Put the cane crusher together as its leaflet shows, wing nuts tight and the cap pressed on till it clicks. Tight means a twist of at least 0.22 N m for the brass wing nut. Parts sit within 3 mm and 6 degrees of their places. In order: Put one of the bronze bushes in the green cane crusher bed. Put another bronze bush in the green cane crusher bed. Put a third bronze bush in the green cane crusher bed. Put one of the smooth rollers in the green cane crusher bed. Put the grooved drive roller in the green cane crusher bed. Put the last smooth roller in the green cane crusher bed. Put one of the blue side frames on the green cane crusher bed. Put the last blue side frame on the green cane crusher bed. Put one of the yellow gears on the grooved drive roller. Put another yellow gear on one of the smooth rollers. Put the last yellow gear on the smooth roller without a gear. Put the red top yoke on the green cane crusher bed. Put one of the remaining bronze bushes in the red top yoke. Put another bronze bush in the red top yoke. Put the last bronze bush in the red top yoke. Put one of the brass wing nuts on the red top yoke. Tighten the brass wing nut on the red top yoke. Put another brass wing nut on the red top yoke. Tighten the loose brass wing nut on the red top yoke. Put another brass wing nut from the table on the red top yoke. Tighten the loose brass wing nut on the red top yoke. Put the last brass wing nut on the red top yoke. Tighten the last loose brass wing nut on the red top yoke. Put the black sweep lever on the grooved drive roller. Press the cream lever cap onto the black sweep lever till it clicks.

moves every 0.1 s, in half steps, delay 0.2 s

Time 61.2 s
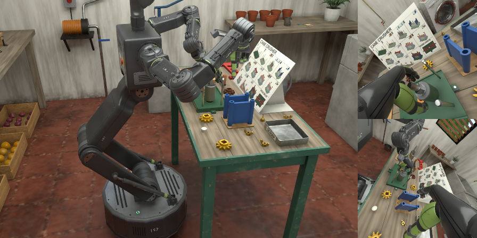C530 R559625563500600500518500598096t515488623i524605624m506606625r490541566l478539560e507616503 L542667636500600500406500467068t515494625i524412625m507412625r490460566l479460559e516601702

L496454578492504499500
L497458595489504498500e440486610
L496460601490502497500e429488608
L495460599490504497500
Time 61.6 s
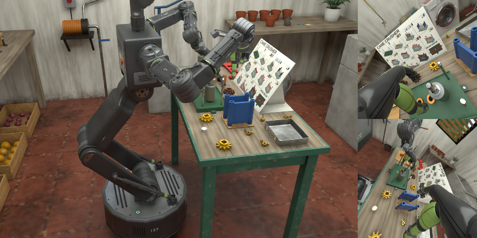C530 R559624563500600500518500598096t515488623i524605624m506606625r490541566l478539560e507616503 L542657650501600495405499469069t515495625i524411625m507411625r490460566l479461559e507597720

L497460595490504497500
L498462597492504499500
L497464600492504499500
L497466602490502497500e394518569
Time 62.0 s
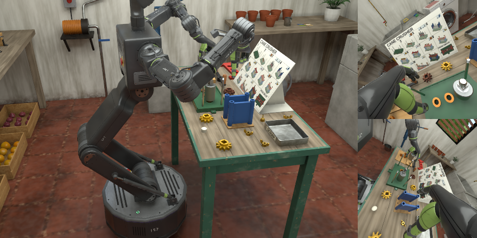C530 R559624563500600500518500598096t515488623i524605624m506606625r490541566l478539560e506616503 L541649671503599488404499472069t515495625i524411625m507411625r490460566l479461559e488599741

L497472602490502497500
L497478602490504497500
L497484605490504497500
L497492605490504497500
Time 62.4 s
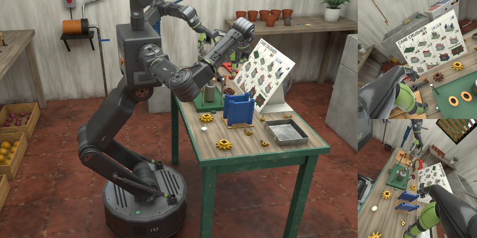C530 R559624563500600500518500598096t515488623i524605624m506606625r490541566l478539560e506616503 L541643693504598481403499475069t515495625i524411625m507411625r490460566l479461559e465605754

L498498607490504497500
L497504605490504497500
L497510605490502497500
L497514605490502497500
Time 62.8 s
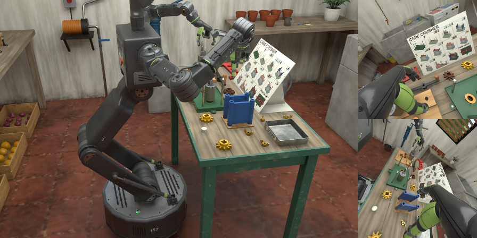C530 R559624563500600500518500598096t515488623i524605624m506606625r490541566l478539560e506616503 L540643716505596473403499478069t515495625i524411625m507411625r490460566l479461559e448612759

L498516604490504497500
L498516604490504497500
L498518604492502496500e483502498
L497524602492502496500
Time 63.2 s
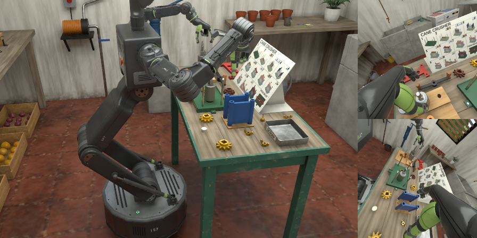C530 R558624563500600500518500598096t515488623i524605624m506606625r490541566l478539560e506616503 L539646738506594466402499480069t515495625i524411625m507411625r490460566l479461559e439616759

L498530594490504497500
L496556565492504499500
L497574530496502498500
L497568510
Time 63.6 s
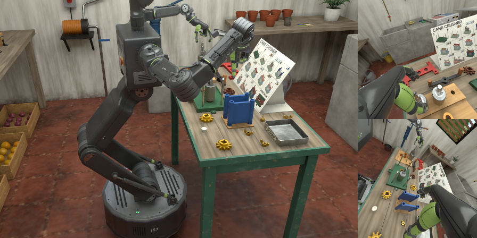C530 R558624564500600500518500598096t515488623i524605624m506606625r490541566l478539560e506616503 L539654757507591459401500483069t515495625i524411625m507411625r490460566l479461559e439618759

L497548500500500500500
L499524498
hold
hold
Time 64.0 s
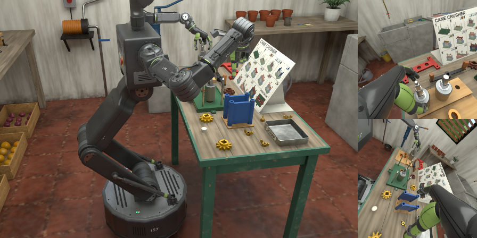C530 R559624563500600500518500598096t515488623i524605624m506606625r490541566l478539560e506616503 L539666759507591458401500483069t515495625i524411625m507411625r490460566l479461559e439620759

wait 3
L498498497
hold
L499498498
hold
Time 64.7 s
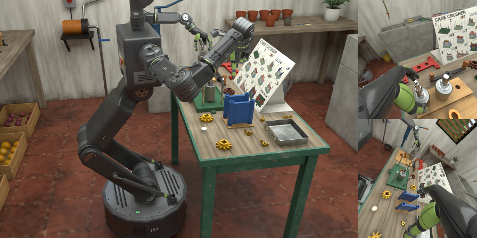C530 R559624563500600500518500598096t515488623i524605624m506606625r490541566l478539560e506616503 L539666758507591458401500483069t515495625i524411625m507411625r490460566l479461559e438620759

hold
L496512501
L494528502
L495538504
L496540501500502500500
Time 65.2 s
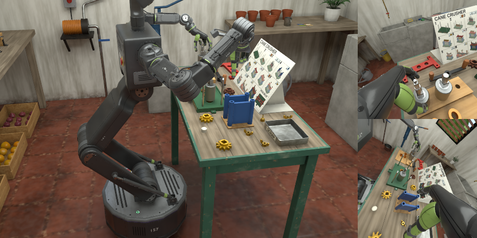C530 R559624563500600500518500598096t515488623i524605624m506606625r490541566l478539560e506616503 L539669759507591458401500483069t515495625i524411625m507411625r490460566l479461559e438621759

L497534500
L497528500
L497516500
hold
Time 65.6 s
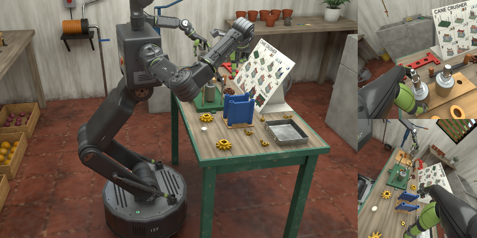C530 R559624564500600500518500598096t515488623i524605624m506606625r490541566l478539560e506616503 L538677759507591458401500484069t515495625i524411625m507411625r490460566l479461559e439622759

hold
Lt500496500i500506501m500505501
L500498500i500506501
Lt500496500i500505500m500505500
Lt500496500i500504500m500505500
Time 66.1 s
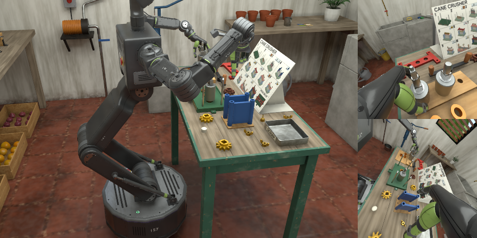C530 R559624563500600500518500598096t515488623i524605624m506606625r490541566l478539560e506616503 L538677759507591458401500484063t515493625i524415626m507415626r490460566l479461559e439622759

Lt499496500i500503500m500505500
Lt499496500i500505500m500505500
Lt500496500i500505500m500505500
Lt500496500i500506500m500502500
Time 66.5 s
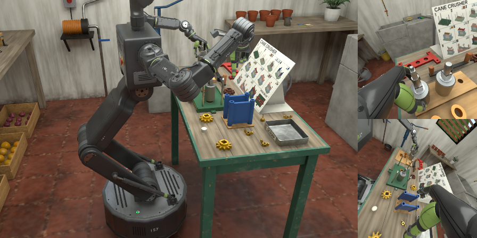C530 R559624563500600500518500598096t515488623i524605624m506606625r490541566l478539560e506616503 L538677759507591458401500484053t515488625i524420626m507420626r490460566l479461559e439622759

Lt500494499i500503499m500503499
Lt501480497i499509498m499509497r500500498l500499498
Lt503467493i498516497m499516496r500500497l501500497
Lt503465491i498518497m499517495
Lt503464490i498520496m500519495r500500497l501500497
Lt504464490r500500497
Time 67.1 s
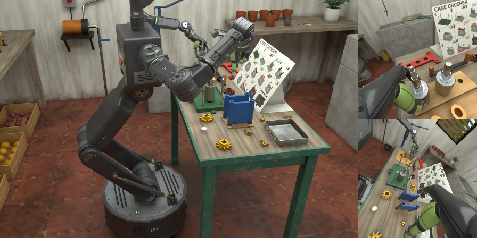C530 R559624563500600500518500598096t515488623i524605624m506606625r490541566l478539560e506616503 L538677759506591458401500484048t514486624i524422625m506422625r490460563l479461557e439622759

L497494500l500500498
L497484500r500500497l500500498
L499472498
L502450499r500499497l500499498
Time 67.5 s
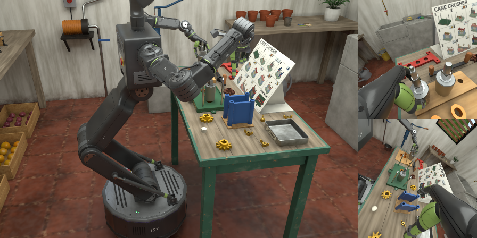C530 R559624564500600500518500598096t515488623i524605624m506606625r490541566l478539560e506616503 L538677759506591458401499484048t514485624i524422625m506422625r491460560l479461554e439622759

L502432499
L500422500
L497430500r499499498l500499499
L499446498
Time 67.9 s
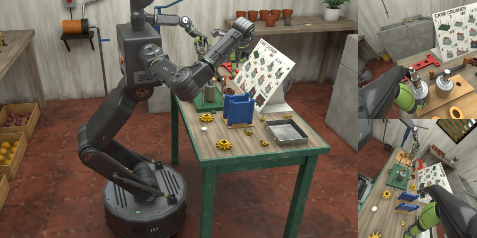C530 R559624564500600500518500598096t515488623i524605624m506606625r490541566l478539560e506616503 L538667759506591458401500484048t514486624i524423625m506422625r491459558l479460552e438621759

L499464498
L500476500
Lt506464490r500498499l500499499
hold
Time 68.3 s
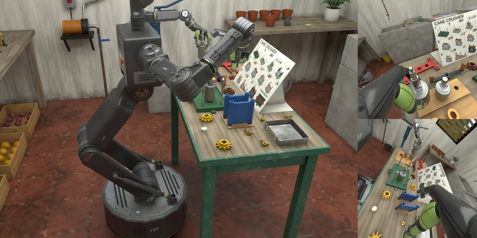C530 R559624564500600500518500598096t515488623i524605624m506606625r490541566l478539560e506616503 L538659759506591458401500484048t514486624i524423625m506422625r490459556l478459551e438620759

hold
hold
L498492497
hold
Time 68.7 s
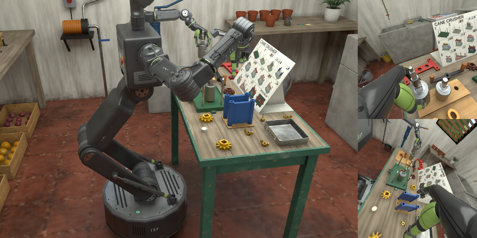C530 R559624564500600500518500598096t515488623i524605624m506606625r490541566l478539560e506616503 L538659759506591458401500484048t515486624i524423625m506423625r490457556l478458551e438620759

L498492497
hold
hold
hold
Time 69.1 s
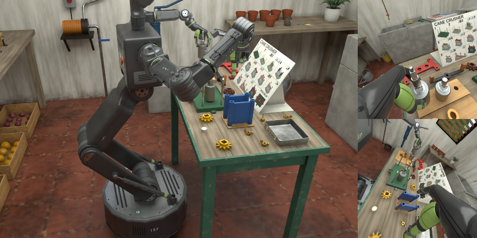C530 R559624564500600500518500598096t515488623i524605624m506606625r490541566l478539560e506616503 L538660759506591458401500484048t515486624i524423625m506423625r490457556l478458551e438620759

L499474498
L499454498
L499428498e506482498
L498410494e509476498
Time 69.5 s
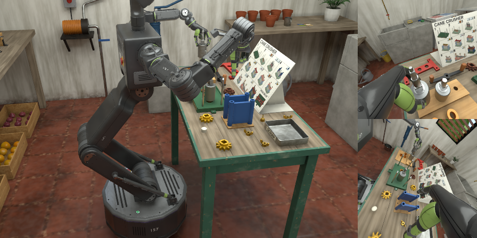C530 R559624564500600500518500598096t515488623i524605624m506606625r490541566l478539560e506616503 L538656759507591458401500484048t515486624i524423625m506423625r490457556l478458551e438619759

L500396480
L498398461
L498420434
L499448408
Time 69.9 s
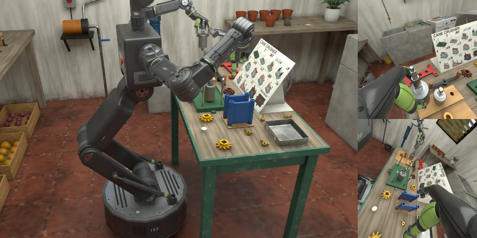C530 R559624564500600500518500598096t515488623i524605624m506606625r490541566l478539560e506616503 L538637755507591458401500484048t515486624i524423625m506423625r490457556l478458551e440615759

L499474396
L499488393
L498496391
L497498392
